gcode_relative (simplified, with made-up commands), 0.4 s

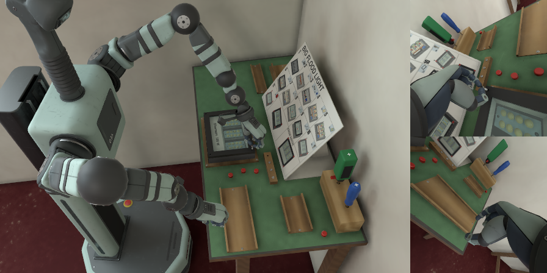R 445 -200 891, 0 1 -100, 99 12 0, 23, tips 12 14 104, 13 64 105, 5 37 62, -9 34 55. L 553 117 850, -8 -8 -99, -87 50 3, 0, tips 15 -31 90, 16 -47 92, 5 -37 54, -8 -35 48. Base. Camera 536 -674 1869, -12 63 -77, 99 9 -8

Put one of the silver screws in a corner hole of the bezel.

T1 G91 G1 X0.0 Y0.0 Z0.0 A0.0 B0.0 C0.0 S23.5
T2 G91 G1 X0.0 Y-1.1 Z-2.1 A0.1 B1.0 C0.0 S0.5
